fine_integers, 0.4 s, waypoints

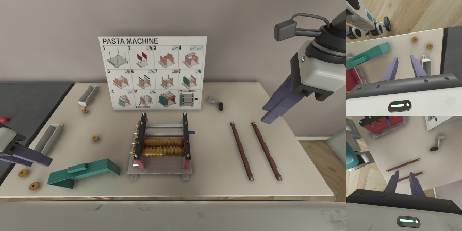R 360 -270 218, 0 0 -100, 88 -48 0, 37. L 259 419 102, 0 0 -100, -1 100 0, 45. Base. Head 0 53. Camera 144 0 493, 60 0 -80, 0 -100 0
35973,-26957,21760,26949,16071,-15,3695,25935,41945,10230,-80,31408,-46,4535,0,0,0,-3,9266

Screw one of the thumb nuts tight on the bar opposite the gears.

35981,-26958,21757,26936,16065,-20,3695,20826,47348,6270,-79,31436,21,4535,-9,2,-3,-19,9260
